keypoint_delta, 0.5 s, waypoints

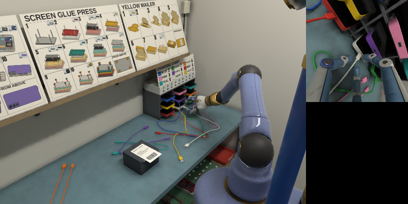R 213 717 1361, -65 53 55, 40 -39 83, 31, tips 0 -23 146, 22 13 148, -20 11 147. Base. Camera 759, 0 45 89, 100 0 0

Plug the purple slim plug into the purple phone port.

R508501492501498504498502497t500500499i498499499m499501500 B500500500
